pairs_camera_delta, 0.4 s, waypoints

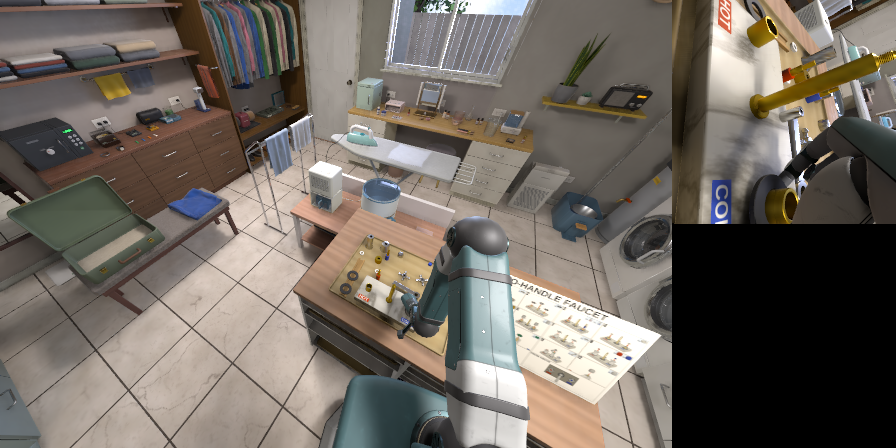R 303 347 904, 35 59 73, -21 -71 67, 30, tips 14 14 124, 15 74 125, 6 45 63. Base. Camera 941, 0 -70 -71

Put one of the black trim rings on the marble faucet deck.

position x=+0 y=-1 z=-1 rotation rx=+0.0 ry=-0.1 rz=+0.0 grip=+4 thumb thumb_x=+0 thumb_y=-3 thumb_z=+0 index index_x=+0 index_y=+3 index_z=+0 middle middle_x=+0 middle_y=+0 middle_z=+0 | base forward=+0 left=+0 turn_left=+0.0
